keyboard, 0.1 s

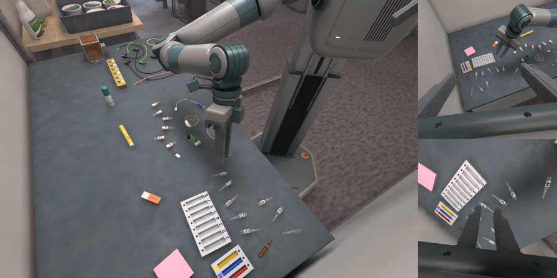R 46 493 331, 0 95 -32, 46 29 84, 25. L 368 153 342, -74 64 -19, -26 -1 97, 128. Camera 652, 1 78 62, 100 -2 0

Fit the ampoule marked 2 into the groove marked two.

R> d10 f13 s15 i2 q5 j1
